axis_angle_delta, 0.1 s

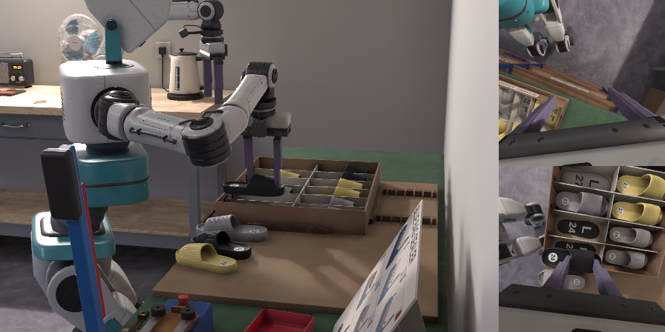R 386 -272 133, 5 10 -99, 87 -49 0, 54. L 393 273 250, 0 0 -100, 0 100 0, 128. Base. Camera -129 -1939 626, 27 93 -26, 96 -28 -1

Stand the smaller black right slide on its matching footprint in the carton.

right position: 0.8 1.2 -1.0; rotation: 0.49 -0.38 -0.79 0.9; gripper: 4.9
left position: 0.0 0.0 0.0
base: 0.0 0.0 0.0
